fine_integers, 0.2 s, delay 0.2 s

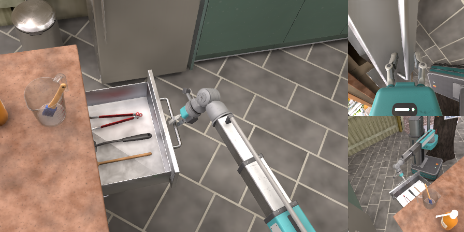R 32 -836 117, 53 -21 -82, -77 30 -57, 34. Camera 573 -318 1504, -35 -34 -87, -81 58 9
3212,-83609,11654,-15292,22472,-6968,3367

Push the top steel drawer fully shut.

3701,-83746,10921,-15600,22938,-6225,3368
